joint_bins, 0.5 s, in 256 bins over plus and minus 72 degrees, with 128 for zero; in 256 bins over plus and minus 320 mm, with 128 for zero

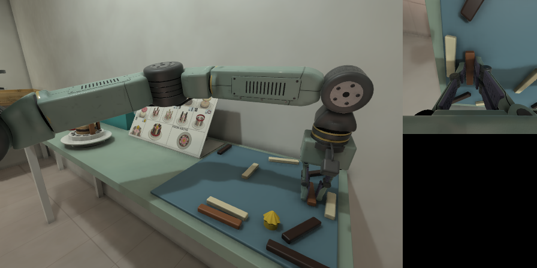R joints 34 103 97 65 87 91 87, 527 -593 32, 21 -1 -98, 9 100 1, 17. Torso joints 619. Base. Camera 82 -474 295, 89 33 -32, 35 -94 2

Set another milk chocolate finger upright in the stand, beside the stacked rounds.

102 141 119 159 115 138 86 27 128 128 128 128
